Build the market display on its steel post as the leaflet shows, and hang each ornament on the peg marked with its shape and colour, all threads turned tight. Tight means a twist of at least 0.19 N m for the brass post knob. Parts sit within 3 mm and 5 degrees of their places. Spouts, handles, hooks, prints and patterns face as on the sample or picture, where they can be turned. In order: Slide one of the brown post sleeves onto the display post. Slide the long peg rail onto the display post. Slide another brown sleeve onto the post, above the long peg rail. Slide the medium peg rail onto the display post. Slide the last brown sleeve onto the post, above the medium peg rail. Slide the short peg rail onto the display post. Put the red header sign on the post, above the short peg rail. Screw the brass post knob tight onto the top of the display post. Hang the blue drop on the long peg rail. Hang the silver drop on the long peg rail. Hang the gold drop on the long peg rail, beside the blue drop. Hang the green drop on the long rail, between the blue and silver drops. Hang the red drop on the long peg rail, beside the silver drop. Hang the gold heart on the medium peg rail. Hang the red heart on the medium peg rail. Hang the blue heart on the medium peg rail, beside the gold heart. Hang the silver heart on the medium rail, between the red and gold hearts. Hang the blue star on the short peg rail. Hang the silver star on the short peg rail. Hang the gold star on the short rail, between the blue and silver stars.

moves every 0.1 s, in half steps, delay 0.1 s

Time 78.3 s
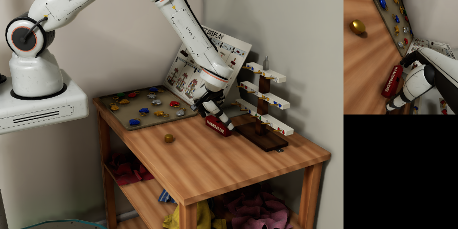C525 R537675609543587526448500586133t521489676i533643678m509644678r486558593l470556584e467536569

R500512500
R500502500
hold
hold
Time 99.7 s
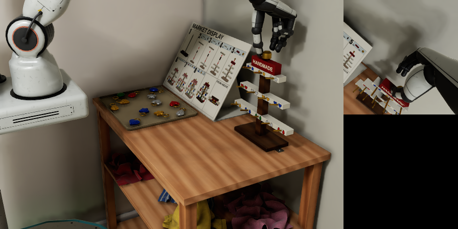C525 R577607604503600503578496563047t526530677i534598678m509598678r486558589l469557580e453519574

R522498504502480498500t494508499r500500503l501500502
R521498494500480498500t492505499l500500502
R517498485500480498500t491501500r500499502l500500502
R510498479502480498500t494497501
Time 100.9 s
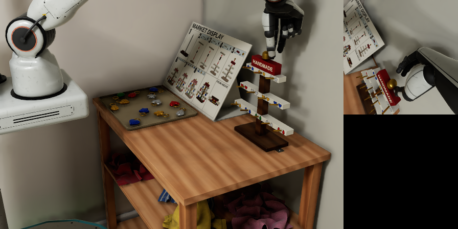C525 R578607597503600504548495588045t517532677i534598678m509598678r486557594l470556585e463530568

R475498508500500500500t505500500
R479496512t504502500
R483496517t500504499
R488496521t499505499
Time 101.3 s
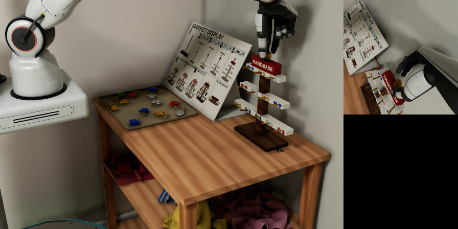C525 R574607598503600505547495588048t523529677i534598678m509598678r486557594l470556585e459526569

R496498524t498505499
R502498524t498506499
R508498525t498508499
R514498523t497509499
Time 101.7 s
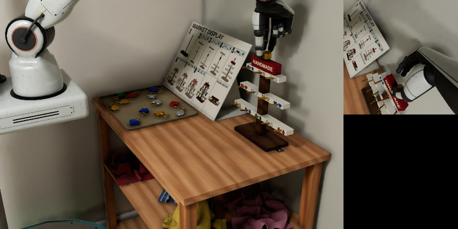C525 R572607602502600505548495588049t524528677i534598678m509598678r486557594l470556585e458525571

R521498518t495510499
R528498506
R530498497t492504499
R525498484
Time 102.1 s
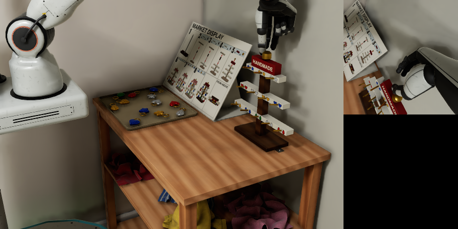C525 R577607607502600505548495588037t523540676i534598678m509598678r486557594l470556585e463531572

R518498477t495497500
R510498473t498494501
R503500470t499492501
R492500471t500490501
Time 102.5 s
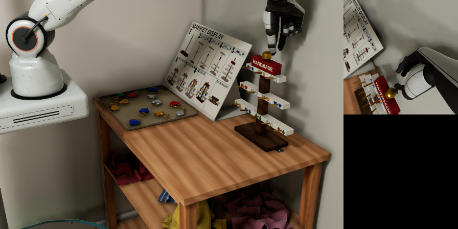C525 R581607602502600505547495588035t517542675i534598678m509598678r486557594l470556585e466534570

R484500475t502489502
R480500480t504489502
R477500486t506491502
R475500492t507494501
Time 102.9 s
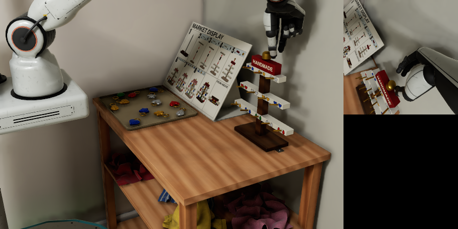C525 R579607598503600505547494588043t515534676i534598678m509598678r486557594l470556585e464531568

R474500500t507497501
R478498504t505500500
R483498507t503502500
Rt499505499
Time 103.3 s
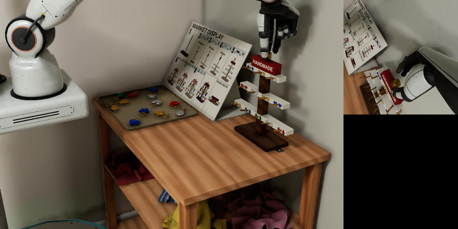C525 R575607597503600505547494588049t523528677i534598678m509598678r486557594l470556585e460527568

hold
R498498500t498505499
hold
Rt498505499
R496498506t498505499
R493498513t498506499
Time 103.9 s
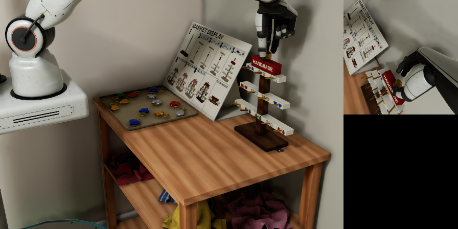C525 R574607598502600505548495588046t522531677i534598678m509598678r486557594l470556585e459526569

R492498519
R494498524t500508499
R500498526t500510499
R506498529t500512499
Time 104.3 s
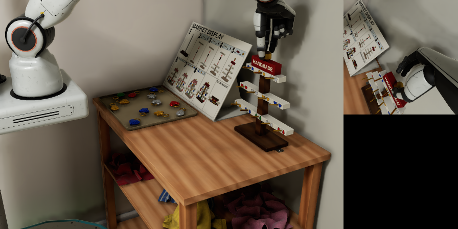C525 R573607600502600504548495588049t520528677i534598678m509598678r486557594l470556585e459525570

R514498525t498514499
R520500520t495514498
R525500508t493511498
R526498498t491505499
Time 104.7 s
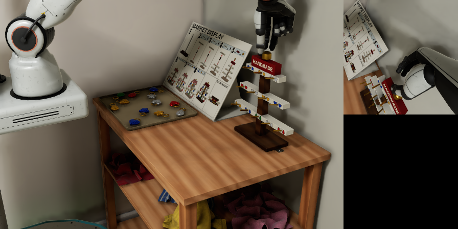C525 R575607606501600505548495587039t527538677i534598678m509598678r486557594l470556585e461527572

R521498488t494498500
R516498481t496495501
R508498481t498492501
R504500482t499490501
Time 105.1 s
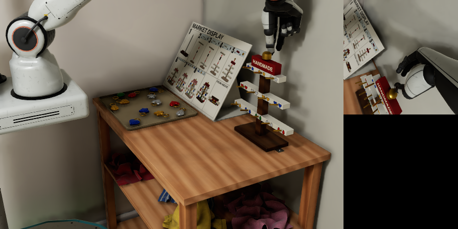C525 R581607604502600505548495588033t518544675i534598678m509598678r486557594l470556585e465533571

R499500488t501488502
Rt502487502
Rt503486502
Rt504485502
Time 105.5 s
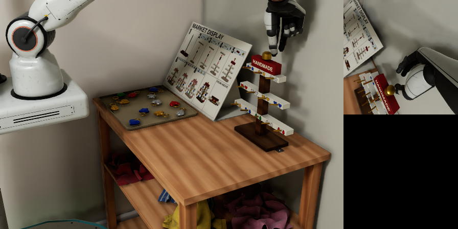C525 R581607602502600505547494588036t517541675i534598678m509598678r486557594l470556585e466534570

Rt505485502
Rt507486502
Rt508487502
Rt510489502
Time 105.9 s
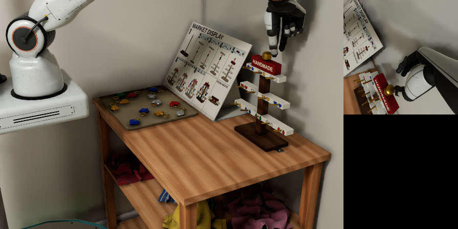C525 R582607601503600505547495588044t516533676i534598678m509598678r486557594l470556585e466534570

Rt511492502
Rt512495501
Rt513497501
Rt513499501
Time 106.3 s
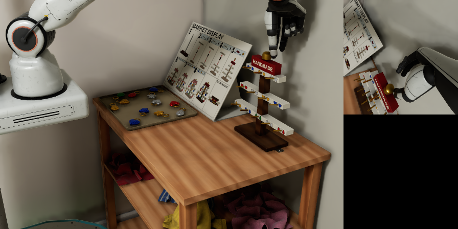C525 R582607601503600504547495588050t516527677i534598678m509598678r486557594l470556585e466534570

R492502503t514500501
R488502497t514502500
R485502491t515502500
R481502488t515501500
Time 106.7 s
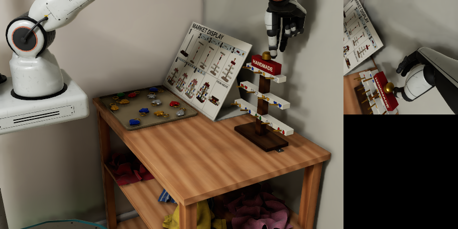C525 R581607600503600504547495588046t519531677i534598678m509598678r486557594l470556585e466534570

R479502492t514501500
R476502496t514502500
R476502500t510506500
R482502502t506508499
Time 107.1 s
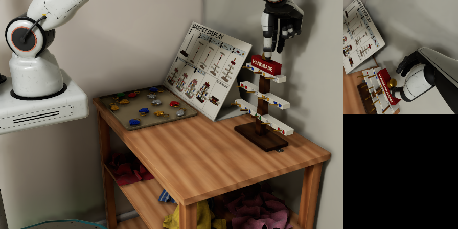C525 R577607597503600504547495588050t529527677i534598678m509598678r486557594l470556585e462530568

Rt502509499
Rt500508499
Rt498508499
R496500504t494505499i500498500m500498500
R484500495t492506499
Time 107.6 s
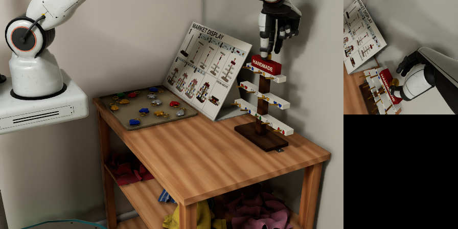C525 R576607597502600504547495588046t529530677i534598678m509598678r486557594l470556585e462529568

R471500485t493511498i500496499m500496499r500501497l500500497
R477500486496492502500t496516497i499494499m500494498r500500496l501500496
R491500493490480503500t499516496i499492498m500492497r500500496l501501496
R500504502492476503500t500512497r500500496l501501496
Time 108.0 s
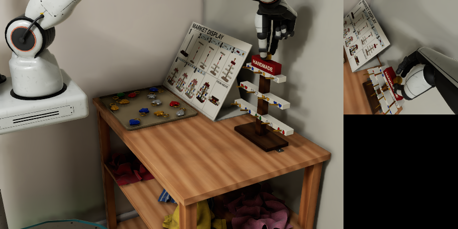C525 R573608594501600501541498591024t523546674i533591677m509591676r486557590l470556581e461528568

R498502504498478504500t499491502i501505501m500505502r500500503l500500503
R498498502500486502500t498488503r500500503l500498504
Rt498486503i501507502m500508503l500499505
Rt499495502i500502501m500502501r500500502
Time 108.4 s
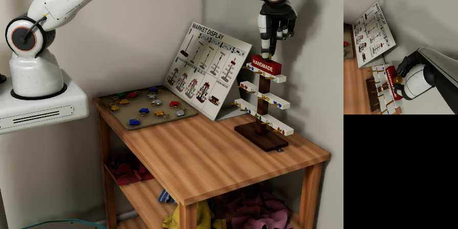C525 R573608594500600500532500595036t521538676i534595678m509595678r486557592l470555583e465532568

Rt500501500
Rt500506500i500497500m500497500
R498498500t500509500i500494500m500494500
Rt500507500i500494500
Rt500506500i500494500m500494500
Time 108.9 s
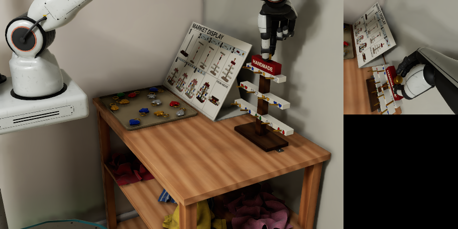C525 R573608594500600500532500595034t521539677i534594678m509594678r486557593l470555585e465533568

Rt500506500i500494500m500494500
Ri500494500m500494500
R498498500t500505499i499497499m500497499
Rt502518494i498491497m499492496r500500497l500501497
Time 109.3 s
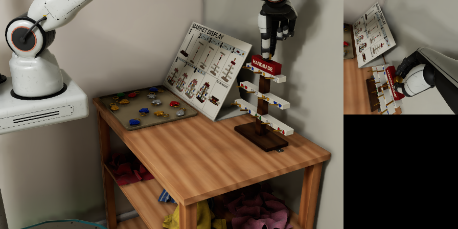C525 R573608594500600500532500595023t521544678i534588679m509588679r486557593l470555585e465533568

R498498498500502500500t503531488i497486494m499486493r500500496l501501496
R498498500500514500500t504535486i497483494m499484492r500500496
R498498500500532500500t504535486i497481493m499483492r500500496l501501496
R498496500500554498500r500500496
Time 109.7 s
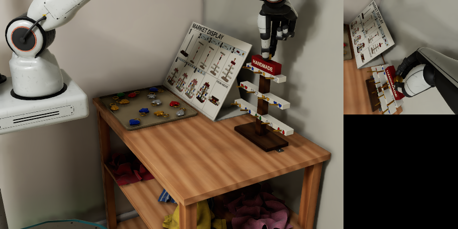C525 R573608594499600500543500590019t522547676i533587678m509587678r486557589l470556580e462529568

R498496500498570498500t503534487r500501496l501501497
R498496500498572498500r500501496l500501497
R498496500498566498500
R500496500498560498500r500501496l500501497
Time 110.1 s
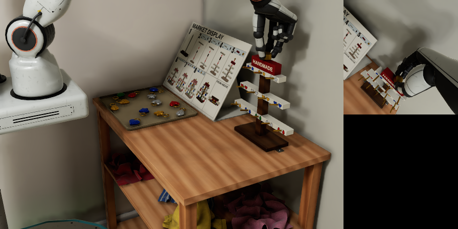C525 R573608594499600501579501562019t521547676i534587678m508587678r486558585l470558577e452518571

R500496498498554498500
R500496498498548498500i497482494r499501497l500501497
R500498498498546498500
R500498498498544498500m500484493r499502498l500501498
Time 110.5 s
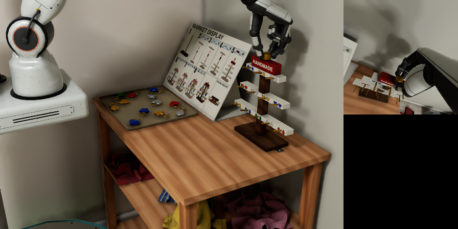C525 R573608594499600501598501522019t521547677i534587678m508587678r486559581l469559573e444512575

R500496498498542500500
R500498498498542500500
R500498498498544500500
R500498498496544500500
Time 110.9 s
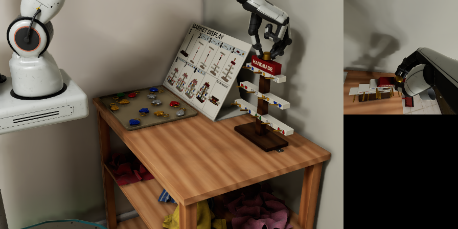C525 R573608594500600502600501494019t521547677i534587678m509587678r485560580l469560572e442511578

R500498496496544500500
R500496496498528500500
R500496496498510500500
hold
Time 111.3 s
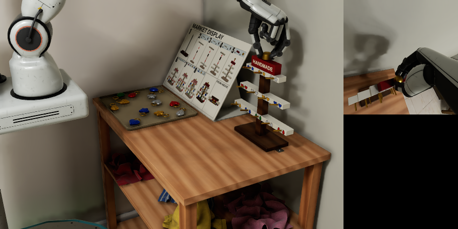C525 R573608595500600501595500469019t521546677i534587678m509587678r485560580l469560572e443512582

hold
R500496496500516500500
R500498496500534500500
R500498496498550500500
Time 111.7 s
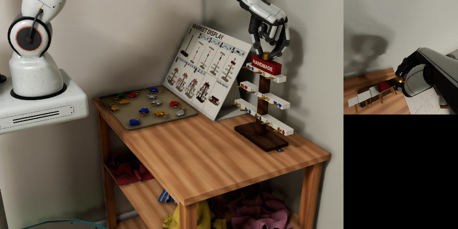C525 R573608595500600501592500461019t521547677i534587678m509587678r485560580l469560572e443512582

R498498496498558502500
R498498496498552502500
R498498496498540502500
R499498494498524500500
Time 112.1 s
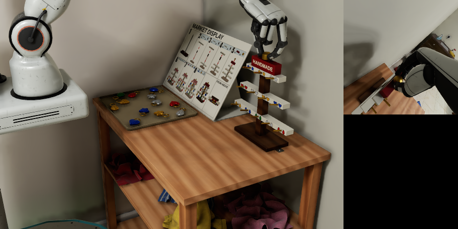C525 R573608595500600501569500428019t521547677i534587678m509587678r485560580l469560572e449518588

hold
hold
R499498494500520502500
R499498494500542502500
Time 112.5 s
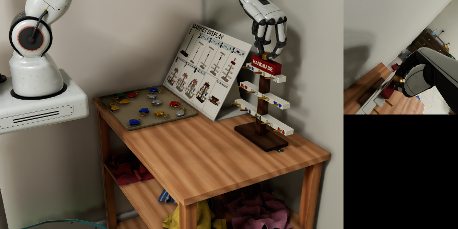C525 R573608595501600501562500422019t521546677i534586678m509587678r485560580l469560572e451520589

R499498494500546502500
R498498496500542502500
R496498496498526502500
hold
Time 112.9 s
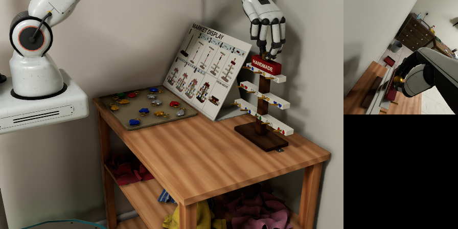C525 R573608595501600500538500407019t521546677i534586678m509587678r485560580l469560572e457527593

R497498494500502502500
hold
Rt503527491i498487496m499488495
Rt501509498i499496499m500496499
Rt500499500i500501500m500501500
Rt500499500i500502500
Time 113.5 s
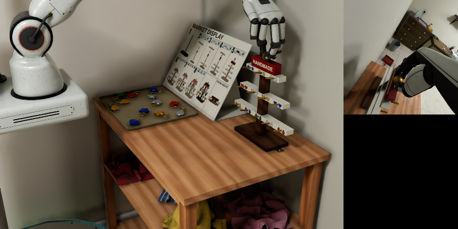C525 R573608595500600500537500407021t521545677i534587678m509587678r485560580l469560572e458528593

Rt500499500i500502500m500502500
Rt500500499i500503500m500503500
Rt499496499i500505500m500506500r500499502l500499502
Rt499494499i500506500m500506500r501496504l500500504
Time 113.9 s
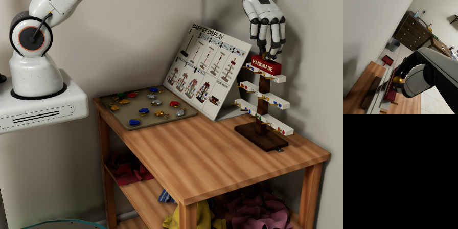C525 R573608594500600500537500407026t522542677i534589678m509589678r485560580l469560572e458528593

Rr500498508l500498505
Rt500498500r500499506l501497508
Rt500501500r500500505
Rr500500503l501500504
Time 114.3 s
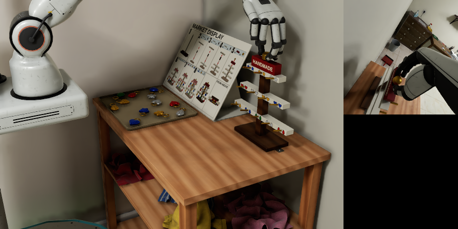C525 R573608594500600500537500407037t521536677i534595678m509595678r486557587l469557580e458528593

R498498500500496500500r500500503l501500502
R498498500500480500500r500500503l501500502
R498498500500462500500r500500503
R498496498500442498500r500500503l500499502
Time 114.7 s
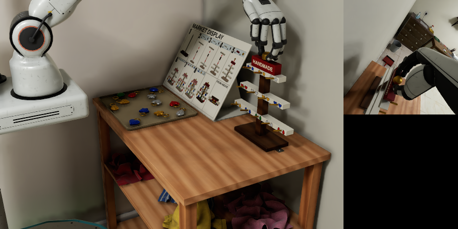C525 R573608594499600500543500410036t521537677i534595678m509595678r486557591l470556583e457526592

R498496498500426498500
R496494498502422498500
R496496498502420498500
R496496498502428498500
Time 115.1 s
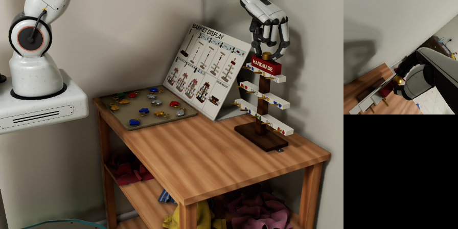C525 R573608594499600500586501448036t521538677i534595678m509595678r486557593l469555585e445514584

R498496498502440498500
R498496498502446498500
R498496498502452498500
R498496496502456498500
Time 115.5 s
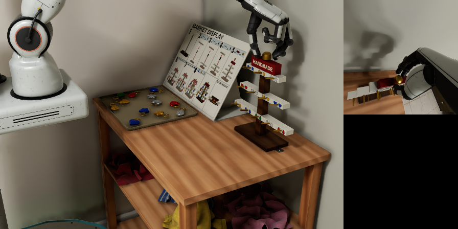C525 R573608594499600499599501487036t521538677i534595678m509595678r486557594l469555585e443511580

R498496496502456498500
R500496498504458498500
R500498498504458500500
R498498500502456500500
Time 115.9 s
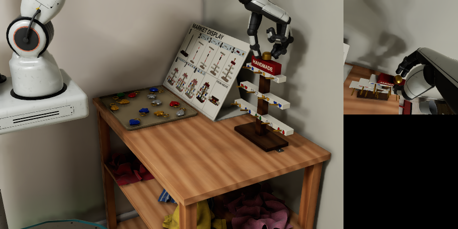C525 R573608594500600499597501525036t521538677i534595678m509595678r486557594l469555585e444512575

R498496500502452498500
R498498498502446500500
R498498498502440500500
R498498500502434500500
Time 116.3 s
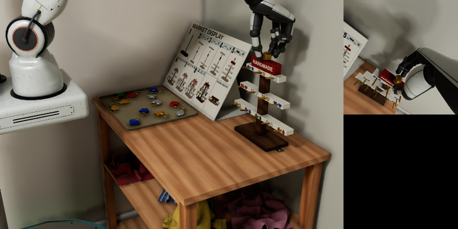C525 R573608594500600498580501560036t521538677i534595678m509595678r486557594l469555585e451517571

R498498500504426500500
R498498500504432502500
R498498498502448502500
R498498500502466502500
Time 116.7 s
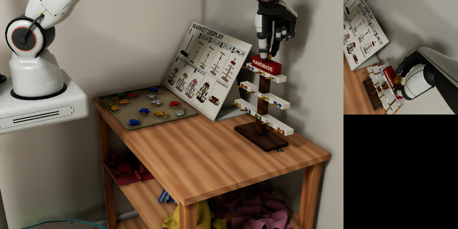C525 R573608594501600499546500589036t521538677i534595678m509595678r486557594l469555585e460527568

R496498500
hold
hold
R498500500500500500500
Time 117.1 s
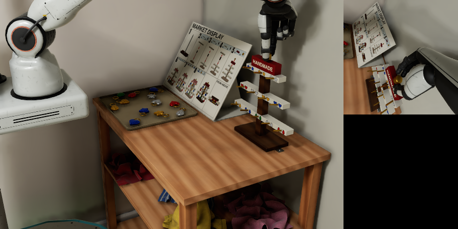C525 R573608594500600500532500595036t521538677i534595678m509595678r486557594l469555585e465532568

Rt500505500i500494500m500495500
R498498500
R496496500i500494500m500495500
Rt500504500i500494500m500495500
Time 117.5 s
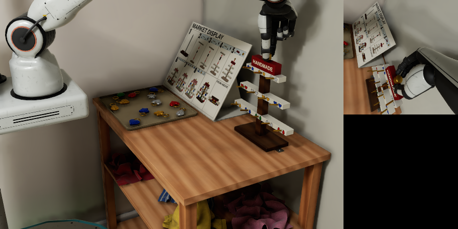C525 R573608594500600500532500595027t521542677i534590678m509591678r486557594l469555585e465533568

Rt500504500i500499500m500495500
Rt500504500m500500499
Rt501500500i499496499m500498499
Rt501512496i499490497m499493497r500500498l501500498
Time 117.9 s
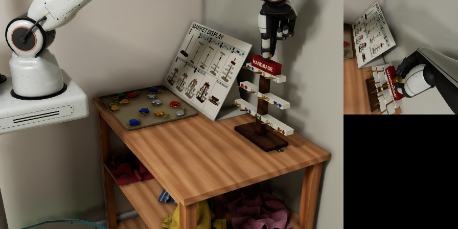C525 R573608594500600500532500595023t521545677i534588679m509589678r486557594l469555585e465532568

R498498500t502524492i498483495m499486495r500500496l501501496
Rt503530489i497482494m499484493r500500496
Rt503527490m499486494r500500496l501501496
Rt503528490m499486494r500500496l501501496
Rt503531488i497482493m499484493r500500496
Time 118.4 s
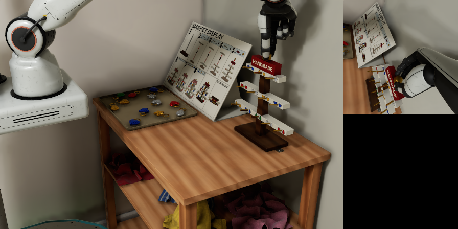C525 R573608594500600500532500595018t521547676i534586678m508587678r486557589l470556580e465533568

Rr500501496l500501497
Rr500501496l500501497
Ri496482494r500501496l500501497
R498498498500508500500
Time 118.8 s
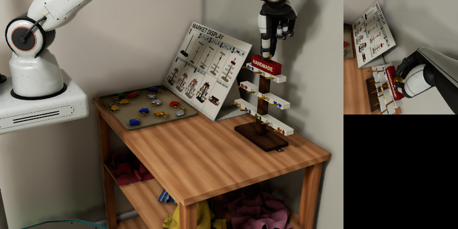C525 R573608594500600500532500595018t521547676i535586678m508587678r486558584l470558576e465533567

R498498498500524500500r499501497l500501497
R498498500498546500500
R498498500498566500500
R498498498500572498500r500502499
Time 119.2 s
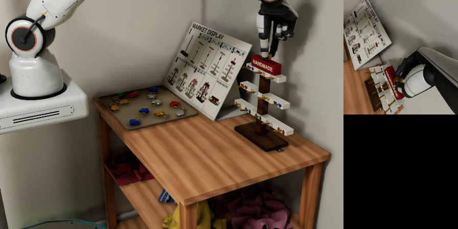C525 R573608594499600500554501584018t521547676i534586678m508586677r486559580l469559573e457523569

R498498498500568498500
R498498498498564498500
R498498498496556498500
R498498498496550498500
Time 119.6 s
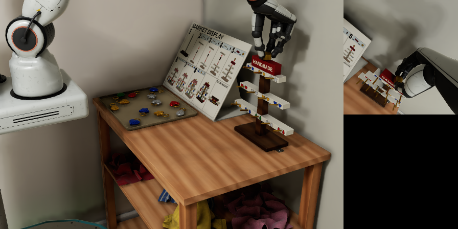C525 R573608594499600501586500551018t521547676i534586678m508586677r486560580l469559572e448515572

R498498496498548500500
R498498496498544500500
R498498496498542500500
R498498496498542500500
